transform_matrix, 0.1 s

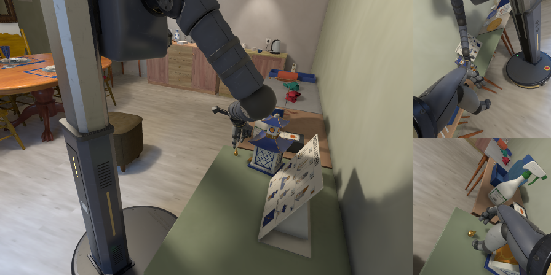R 467 -180 69, 0 0 -100, 97 26 0, 50, tips 15 14 125, 24 80 125, 6 79 125, -10 40 66, -22 39 60. L 396 295 402, 2 -1 -100, 27 96 -1, 36, tips 15 -21 124, 24 -72 125, 6 -72 125, -10 -40 66, -22 -39 59. Base. Camera -371 -740 607, 66 59 -47, 69 -72 6
right matrix: -0.262 0.965 0.002 0.467 0.965 0.262 0.002 -0.180 0.001 0.002 -1.000 0.069; gripper: 0.050; thumb: 0.015 0.014 0.125; index: 0.024 0.080 0.125; middle: 0.006 0.079 0.125; ring: -0.010 0.040 0.066; little: -0.022 0.039 0.060
left matrix: -0.962 0.272 0.024 0.396 0.272 0.962 -0.012 0.295 -0.026 -0.005 -1.000 0.402; gripper: 0.036; thumb: 0.015 -0.021 0.124; index: 0.024 -0.072 0.125; middle: 0.006 -0.072 0.125; ring: -0.010 -0.040 0.066; little: -0.022 -0.039 0.059
base: 0.000 0.000 0.000

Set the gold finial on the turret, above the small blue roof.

right matrix: -0.261 0.965 0.002 0.467 0.965 0.261 0.001 -0.180 0.001 0.002 -1.000 0.066; gripper: 0.049; thumb: 0.015 0.016 0.125; index: 0.024 0.078 0.125; middle: 0.006 0.077 0.125
left matrix: -0.962 0.272 0.024 0.396 0.272 0.962 -0.012 0.295 -0.026 -0.005 -1.000 0.401
